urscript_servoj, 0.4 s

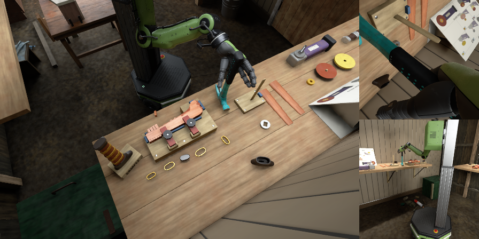R joints 23 36 101 -66 -61, 607 -487 1057, 34 -91 -24, 85 41 -32, 87, tips 62 21 120, 23 123 116, 4 124 122, -13 115 119. Torso joints 718. Base. Camera 605 -943 1623, -18 39 -90, 92 40 -1
servoj([0.4027, 0.6286, 1.7710, -1.1587, -1.0701])
rq_move(23)
set_thumb([0.062, 0.021, 0.120])
set_index([0.023, 0.123, 0.116])
set_middle([0.004, 0.124, 0.122])
set_ring([-0.013, 0.115, 0.119])
set_torso([0.718])
set_base([0.000, 0.000, 0.0000])

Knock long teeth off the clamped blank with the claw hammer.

servoj([0.4034, 0.6279, 1.7723, -1.1605, -1.0715])
rq_move(184)
set_thumb([0.059, 0.102, 0.074])
set_index([0.026, 0.138, 0.102])
set_middle([0.004, 0.151, 0.105])
set_ring([-0.017, 0.143, 0.100])
